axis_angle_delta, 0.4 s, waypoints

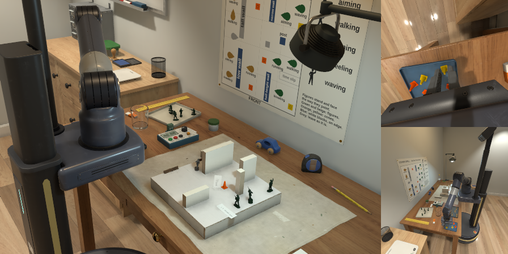R 258 514 30, 0 -1 -100, 100 7 0, 17. Base. Camera -451 -1126 861, 54 71 -45, 80 -60 2

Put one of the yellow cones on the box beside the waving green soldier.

position: 0.0 -0.1 -0.4; rotation: 0.94 -0.34 0.05 0.2
base: 0.0 0.0 0.0
